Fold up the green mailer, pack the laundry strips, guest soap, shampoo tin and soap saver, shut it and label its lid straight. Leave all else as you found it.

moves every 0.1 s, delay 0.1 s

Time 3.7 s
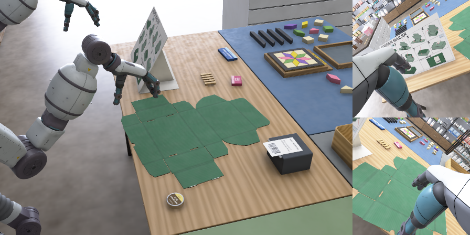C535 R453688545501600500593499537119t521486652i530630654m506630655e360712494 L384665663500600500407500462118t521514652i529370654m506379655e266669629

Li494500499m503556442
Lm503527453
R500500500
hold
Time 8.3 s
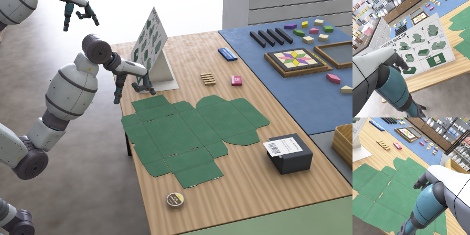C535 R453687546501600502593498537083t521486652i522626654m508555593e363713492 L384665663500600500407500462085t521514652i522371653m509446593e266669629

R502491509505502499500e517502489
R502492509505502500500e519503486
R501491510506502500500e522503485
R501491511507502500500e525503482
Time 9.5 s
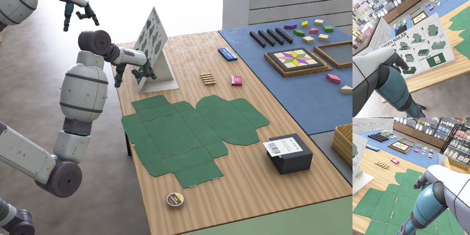C535 R454678560500596527597493523083t521486652i522625654m508555593e400711465 L384665663500600500407500462085t521514652i522371653m509446593e266669629

R500505497505506507500e538486465
R502508493504507508500e538484464
R503509490503509509500e537480464
R504511486502510509500e535478463
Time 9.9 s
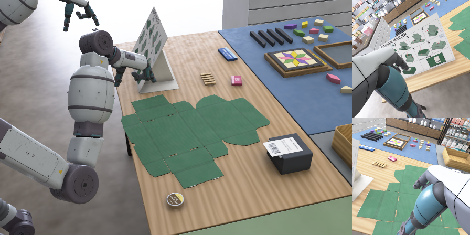C535 R454679559495594533599500513083t521486652i522625654m508555593e413706454 L384665664500600500407500462085t521514652i522371653m509446593e266669629

R506512482501511509500e534476462
R508514478500513509500e532474461
R510514475500514509500e529473461
R511514471500515509500e526471461
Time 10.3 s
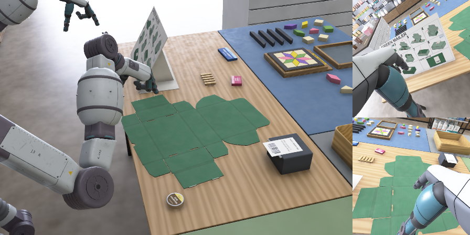C535 R456685552490593536599513496083t521486652i522625654m508555593e428696438 L384665663500600500407500462085t521514652i522371653m509446593e266669629

R512515468499516508500e524471462
R513512466498517508500e522469464
R513512464497517508500e519469465
R514510462497517507500e516469466
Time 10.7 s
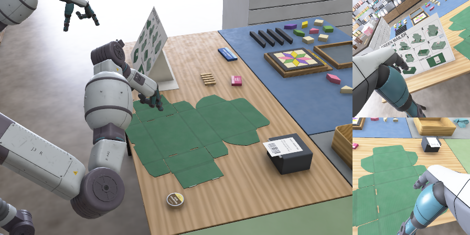C535 R461691539488592538593524472083t521486652i522625654m508555593e438684422 L384665663500600500407500462085t521514652i522371653m509446593e266669629

R513510461497518506500e513471467
R513508461497518505500e511472469
R512507462497517505500e508473471
R511506463497517504500e506475474
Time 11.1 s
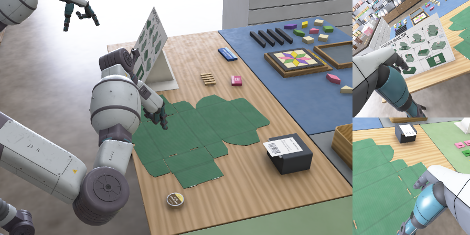C535 R467695522490592538580530448083t521486652i522625654m508555593e444671407 L384665663500600500407500462085t521514652i522371653m509446593e266669629

R510504465497516503500e505476476
R508504467497515503500e503479478
R507503470497514503500e502481481
R506502473497512502500e501483484
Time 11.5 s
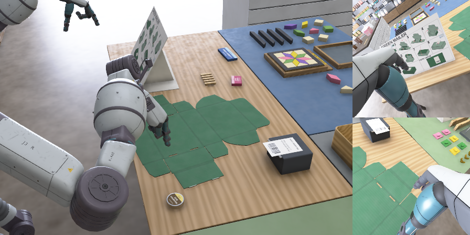C535 R472698507495593537563532429083t521486652i522625654m508555593e446662396 L384665663500600500407500462085t521514652i522371653m509446593e266669629

R505502477498510502500e501486486
R505500481498509501500e500489488
R503500485498507501500e500492492
R502500489499504501500e500493494
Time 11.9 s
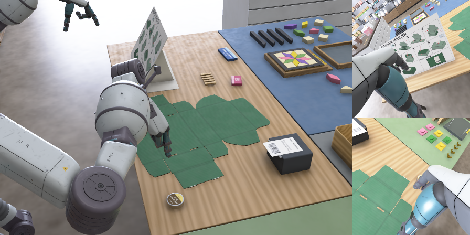C535 R474699496499594535549531419083t521486652i522625654m508555593e446655389 L384665663500600500407500462085t521514652i522371653m509446593e266669629

R501501494499502501500e500497496
Re500499499
hold
R500501500500500500500
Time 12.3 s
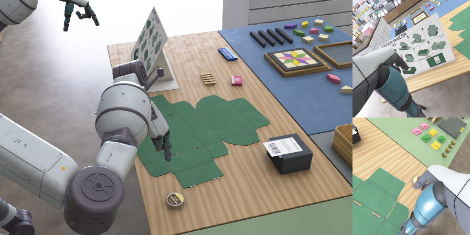C535 R475698493500594534546531416083t521486652i522625654m508555593e446654387 L384664663500600500407500462085t521514652i522371653m509446593e266669629

hold
hold
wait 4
Ri499499500 L502502498500499500500i500502501
R500504500t500503501i499496500 L509511486498492500500t500496501i500511502
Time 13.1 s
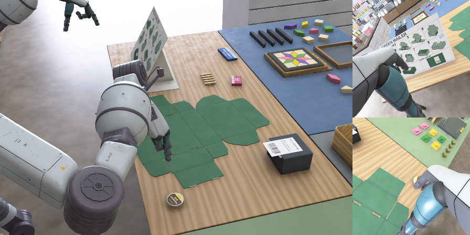C535 R475699493500594534546531416083t521486652i522625654m508555593e446654387 L384665663500600500407500462085t521514652i522371653m509446593e266669629

R501508500t500507501i500493500 L518520473496485500500t500493501i500514502
R501511499500501500500t500510501i500493499 L522524467496483500500t500490501i500515501
R501510499t500511501i500493499 L523524466496482500500t500490501i500511500
R500510500t500510500i500493499 L522525466496482500500t500490500i500511500e518516496
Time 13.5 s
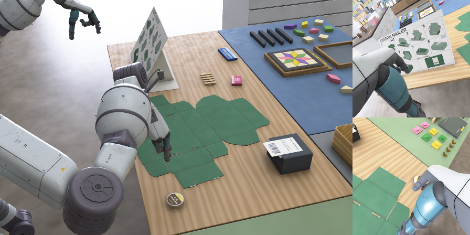C535 R475701493500594534545530416072t522493653i522616655m508555593e446655387 L390672654501600495416498446071t522507653i522385655m509446593e269672628

R500510501t500510500i500492500 L522525467496482500500t500489500i500511495e522520494
R500510501t500511500i500490496 L522525467495482500500t500489500i501511489
R500509501t500510499i501489491 L522524467495482499500t500491499i500505492
R500510500t500510493i500494492 L521525467496482500500t500490493i501503492
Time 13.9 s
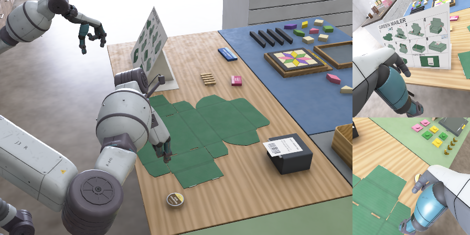C535 R476706494500594534545530416051t522508653i522603653m508555593e445657387 L402683637504599488436493423047t522492653i523402647m509446593e281682625

R500510500t501510487i501496492 L521525466496483500500t501489486i501503493
R501510500500501500500t502509485i502497492 L522525466496483500500t502490490i500502499
R501510500t501506497i501495495e499501500 L522526466496482500500t501490501i502510495m500500497
R501510500t500508502i502489494m500500497e500500499 L522525467496482500500t500501500i501500498m499500500
